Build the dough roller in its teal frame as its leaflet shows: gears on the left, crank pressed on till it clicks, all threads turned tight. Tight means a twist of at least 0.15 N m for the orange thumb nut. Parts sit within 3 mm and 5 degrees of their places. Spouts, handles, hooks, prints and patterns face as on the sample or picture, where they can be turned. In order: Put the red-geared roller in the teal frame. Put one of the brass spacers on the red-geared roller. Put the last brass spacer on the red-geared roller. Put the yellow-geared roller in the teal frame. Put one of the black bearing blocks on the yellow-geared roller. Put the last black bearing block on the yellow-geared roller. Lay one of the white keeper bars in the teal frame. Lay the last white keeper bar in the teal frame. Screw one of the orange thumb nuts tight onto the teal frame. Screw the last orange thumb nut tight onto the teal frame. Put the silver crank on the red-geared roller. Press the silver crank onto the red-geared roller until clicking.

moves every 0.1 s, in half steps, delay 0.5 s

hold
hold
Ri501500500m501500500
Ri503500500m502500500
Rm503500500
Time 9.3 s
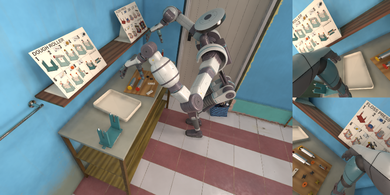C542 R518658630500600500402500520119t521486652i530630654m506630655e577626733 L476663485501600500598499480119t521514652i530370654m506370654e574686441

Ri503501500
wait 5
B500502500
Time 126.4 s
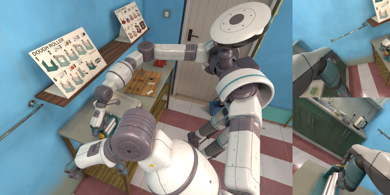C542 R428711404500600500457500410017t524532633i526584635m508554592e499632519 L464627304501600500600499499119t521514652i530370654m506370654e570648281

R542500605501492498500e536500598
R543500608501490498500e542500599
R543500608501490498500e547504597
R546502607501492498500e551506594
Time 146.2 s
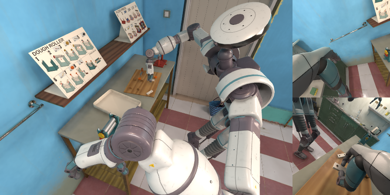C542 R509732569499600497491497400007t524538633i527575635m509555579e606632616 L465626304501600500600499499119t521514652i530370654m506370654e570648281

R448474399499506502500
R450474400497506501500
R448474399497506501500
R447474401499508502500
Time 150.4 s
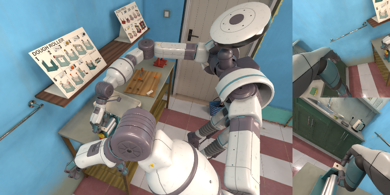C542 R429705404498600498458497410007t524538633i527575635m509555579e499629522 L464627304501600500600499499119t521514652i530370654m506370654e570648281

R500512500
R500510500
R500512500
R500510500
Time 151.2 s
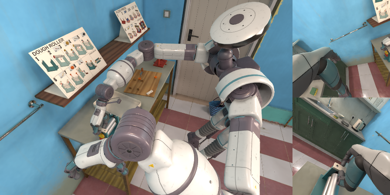C542 R428709403498600497458496410007t524538633i527575635m509555579e499632522 L464627304501600500600499499119t521514652i530370654m506370654e570648281

R502500501500502500500t500505498i501493497
Rt500502499i500498499
Rt500499500i500501500
hold
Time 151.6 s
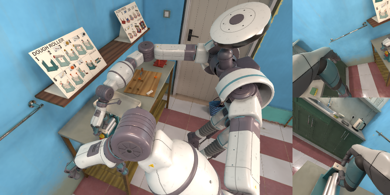C542 R428711403498600497458496410007t524538633i527575635m509555579e499634522 L464627304501600500600499499119t521514652i530370654m506370654e570648281

Rt500499500i500501500
Rt500499500i500501500
Rt501496500i500503500
Rt500495500i499507499m500499504
Rt500497500m500499508
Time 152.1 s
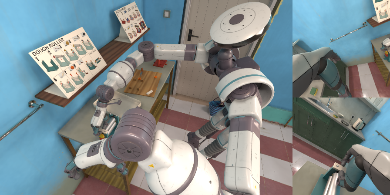C542 R429711403498600497457496410008t524537633i526576636m509555579e499634522 L464627304501600500600499499119t521514652i530370654m506370654e570648281

Ri500503499m500498509
R498498499t500499500i500502500m500500508
R498480499t500497500i499504500m500501506e498482499
R501462503m500501505e499470504
R507450514500504500500
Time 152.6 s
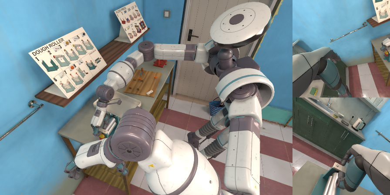C542 R429711403498600497457496410015t524532633i526581635m509554581e499634522 L464627304501600500600499499119t521514652i530370654m506370654e570648281

R513456531500510500500i500501500
R525474562500522500500
R534490587500532500500e528448585
R541498603501538498500e537448595
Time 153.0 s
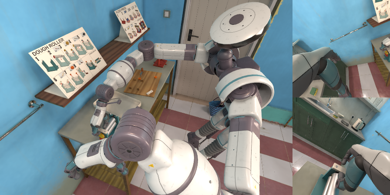C542 R428709403498600497457496410019t524530633i525585635m509554591e499632522 L464627304501600500600499499119t521514652i530370654m506370654e570648281

R544498606501538498500e542460594
R544500604501538498500
R543500603501540498500
R543502603501540498500e551500587
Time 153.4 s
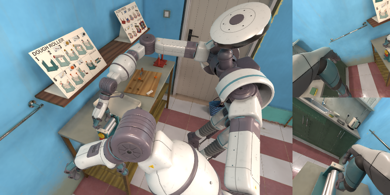C542 R432702413497600497447496415021t524529633i525587635m509554593e501624530 L464627304501600500600499499119t521514652i530370654m506370654e570648281

R545506602501540498500e552504581
R549510599500540500500e553510577
R552518596501540498500e554518574
R555524593503540499500e552520564
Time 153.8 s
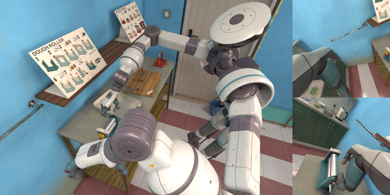C542 R441701435497600498426496433021t524529633i525587635m509554593e510616550 L464627304501600500600499499119t521514652i530370654m506370654e570648281

R558530592503540499500e550522557
R560538591503540499500e551526555
R561536589501540498500e553524551
R561536589501540498500
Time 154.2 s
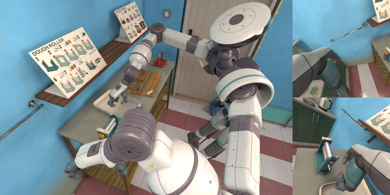C542 R451703456496600498409495458021t524529633i525587635m509554593e521617568 L464627304501600500600499499119t521514652i530370654m506370654e570649281

R561538589501540498500
R560538591503540497500e554524543
R560536591503540497500e553516539
R561536589503540499500
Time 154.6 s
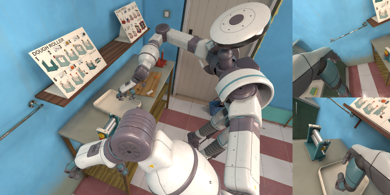C542 R463709475495600499401495486021t524529633i525587635m509554593e532623582 L464627304501600500600499499119t521514652i530370654m506370654e570649281

R561538589503540499500
R560538591501540496500e559520535
R560538591501540496500e560514533
R560538591503540499500e560514528
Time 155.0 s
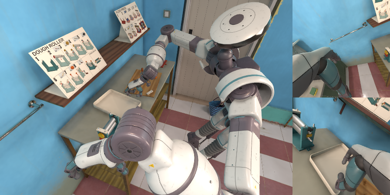C542 R476716494496600500401496514021t524529633i525587635m509554593e545628593 L464627304501600500600499499119t521514652i530370654m506370654e570648281

R560538591503540499500e562512527
R560536591501540498500e565510526
R559538588501538498500e564510523
R551548572501532496500e543512515
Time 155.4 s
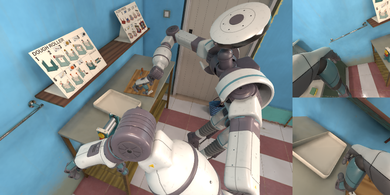C542 R489723513496600500409496542021t524529633i525587635m509554593e558632601 L464627304501600500600499499119t521514652i530370654m506370654e570648281

R535554553503524499500e521514506
R517554526503512499500e499516497
R507544509e490516494
R500526500e489508496
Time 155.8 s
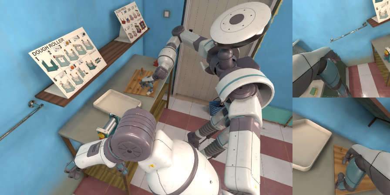C542 R502730532496600501425496566021t524529633i525587635m509554593e572635607 L464627304501600500600499499119t521514652i530370654m506370654e570648281

hold
hold
hold
R500506500t500502500i500498500
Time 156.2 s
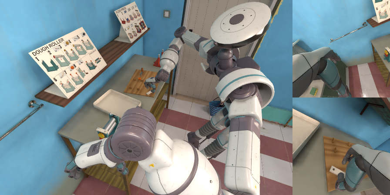C542 R508741542497600503435496576021t524529633i525587635m509554593e579637610 L464626304501600500600499499119t521514652i530370654m506370654e570648281

R497514501t500505500i500495500
R497520501
R497518501i501495500
R500514500t500502500i501495500
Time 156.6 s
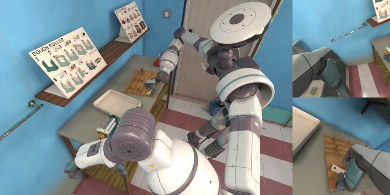C542 R508743542497600503435496576021t524529633i525587635m509554593e577638609 L464627304501600500600499499119t521514652i530370654m506370654e570648281

R500510500i501495500
Rt500502500i500495500
R500500500t500503500i500495500
Rt500503500i500495500
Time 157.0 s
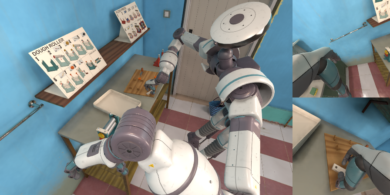C542 R508746542497600503435496576015t524533633i526583635m509554593e576639609 L464627304501600500600499499119t521514652i530370654m506370654e571648281

Rt500501500i500500501
Rt500502499i500498499m500500499
Rt501505498i501495497m500500496
Rt501507497i502492496
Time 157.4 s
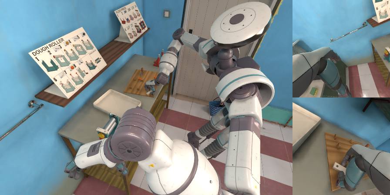C542 R508748542497600503435496576010t524535633i526577635m509554593e576640608 L464627304501600500600499499119t521514652i530370654m506370654e571648281

Rm500500496
Rt500509497i501492497m500500496
Rm500500496
Rm500500496
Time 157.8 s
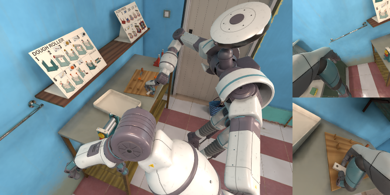C542 R508747542497600503435496576008t524537633i526575636m509554592e576640608 L464627304501600500600499499119t521514652i530370654m506370654e571648281

Rt501508497m500500496
hold
R500498500m500500496
R500480500
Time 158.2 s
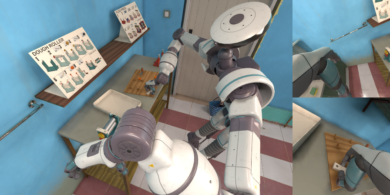C542 R508748542497600503435496576007t524538633i527574635m509554587e576640608 L464627304501600500600499499119t521514652i530370654m506370654e571648281

R499460497500498500500
R489444485500490500500i502491496m500501498
R479440468500482500500e494478500
R464448449500472500500
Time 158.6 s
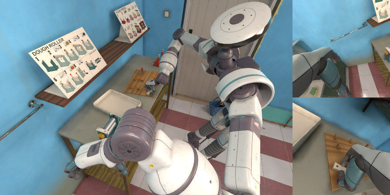C542 R508747542497600503435496576006t524538633i527575635m509554582e576640608 L464627304501600500600499499119t521514652i530370654m506370654e571648281

R457462435500464500500
R453470429500462500500
R451470429500460500500e455490482
R451470429500460500500e455482484
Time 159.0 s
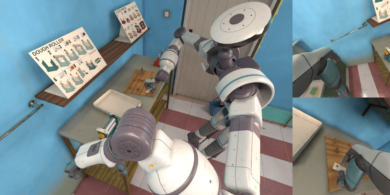C542 R506739540497600503431496573007t524538633i527574636m509555579e578638609 L464627304501600500600499499119t521514652i530370654m506370654e570648281

R453470429498460499500e459482484
R453472429497462501500e462488482
R452470431499462502500e459486479
R452472431500460500500e457482478
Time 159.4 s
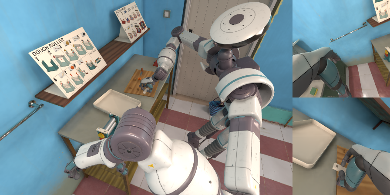C542 R497731526497600503415496553007t524538633i527574636m509555579e572636607 L464627304501600500600499499119t521514652i530370654m506370654e570648281

R452470431498460499500e460480477
R452470431497460501500e461478478
R451468429497460501500
R453472429497460501500
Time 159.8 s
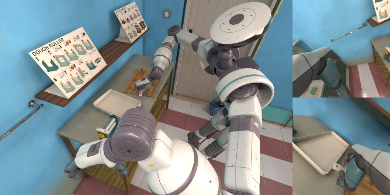C542 R487724511496600502404496527007t524538633i527574636m509555579e562633603 L464627304501600500600499499119t521514652i530370654m506370654e570648281

R450470430497462501500
R452472431498462499500e452472464
R453470429498460499500e451466461
R451468429497460501500e451466456
